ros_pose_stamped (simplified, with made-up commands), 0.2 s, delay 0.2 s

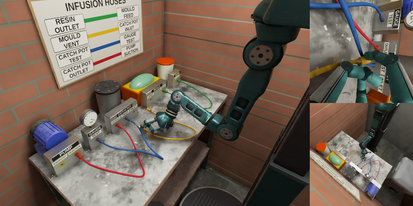R 465 162 62, 65 55 -52, 72 -24 65, 25, tips 0 29 107, 13 8 150, -16 9 151. Base. Camera -16 649 705, 53 -63 -57, -77 -64 0
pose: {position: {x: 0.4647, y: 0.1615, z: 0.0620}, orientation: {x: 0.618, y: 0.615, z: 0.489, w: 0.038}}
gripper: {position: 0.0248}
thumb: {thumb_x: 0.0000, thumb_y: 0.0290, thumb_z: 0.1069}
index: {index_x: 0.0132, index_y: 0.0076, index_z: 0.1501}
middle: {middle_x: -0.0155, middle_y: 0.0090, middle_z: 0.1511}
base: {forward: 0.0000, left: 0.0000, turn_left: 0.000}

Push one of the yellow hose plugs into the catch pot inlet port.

pose: {position: {x: 0.5332, y: 0.0954, z: 0.0531}, orientation: {x: 0.665, y: 0.579, z: 0.471, w: -0.017}}
gripper: {position: 0.0100}
thumb: {thumb_x: 0.0000, thumb_y: 0.0291, thumb_z: 0.1068}
index: {index_x: 0.0025, index_y: 0.0015, index_z: 0.1446}
middle: {middle_x: -0.0018, middle_y: 0.0015, middle_z: 0.1435}
